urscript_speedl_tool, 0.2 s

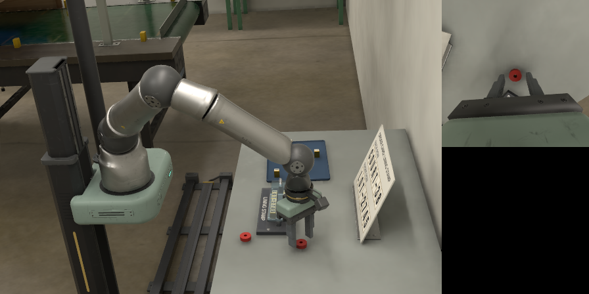R 114 945 1293, 0 100 0, -80 0 -59, 46. Base. Camera 977, -4 46 89, 100 9 0

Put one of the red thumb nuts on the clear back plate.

speedl(in_tool([0.001, 0.002, 0.048, 0.00, 0.00, 0.00]), a=5)
rq_move(148)
set_base([0.000, 0.000, 0.00])
